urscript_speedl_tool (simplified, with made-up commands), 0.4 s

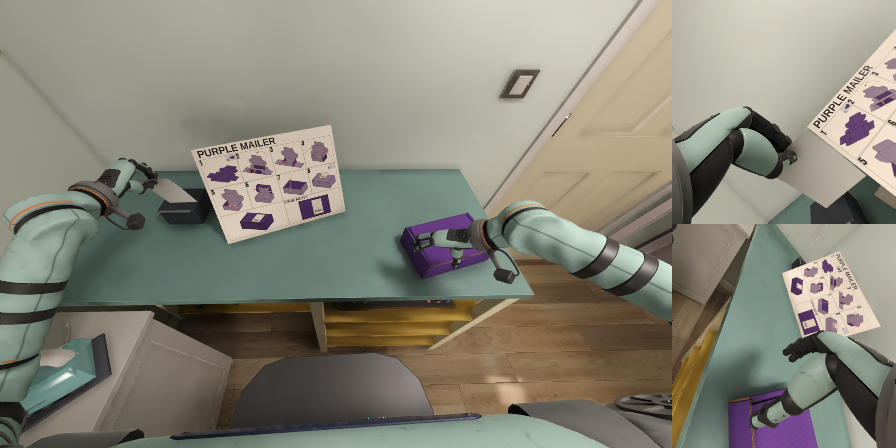R 247 473 287, 5 100 8, -87 1 49, 80, tips 12 -7 104, 18 86 105, 4 86 105. L -416 337 402, -2 77 64, 3 64 -77, 0, tips 13 -36 101, 18 -42 104, 5 -42 104. Base. Head -3 49. Camera 623, 1 77 63, 100 -1 0

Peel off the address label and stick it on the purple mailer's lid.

right: speedl(in_tool([-0.001, -0.001, 0.001, 0.00, 0.00, 0.00]), a=5)
right: rq_move(0)
right: set_thumb([0.000, 0.000, 0.000])
right: set_index([0.000, 0.000, 0.000])
right: set_middle([0.000, 0.000, 0.000])
left: speedl(in_tool([0.002, -0.001, 0.000, 0.00, 0.00, 0.00]), a=5)
left: rq_move(255)
left: set_thumb([0.000, 0.000, 0.000])
left: set_index([0.000, 0.000, 0.000])
left: set_middle([0.000, 0.000, 0.000])
set_base([-0.032, -0.221, 0.081])
set_head([0.00, 0.00])
